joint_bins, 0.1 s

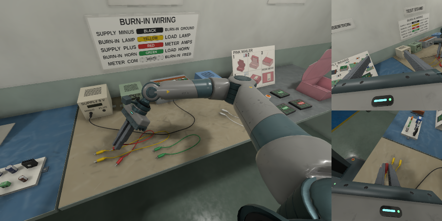R joints 82 35 -86 112 -72 54 -37, 503 33 89, -19 67 -72, 96 26 -1, 12. L joints 6 42 65 127 -83 84 -19, 442 520 327, 91 -41 -7, -41 -90 -11, 128. Torso joints 628. Base. Head -22 40. Camera 133 -30 542, 71 -28 -65, -37 -93 0

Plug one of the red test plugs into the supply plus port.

130 129 125 132 113 120 150 1 128 128 128 128 128 128 128 255 128 128 128 128 128 128
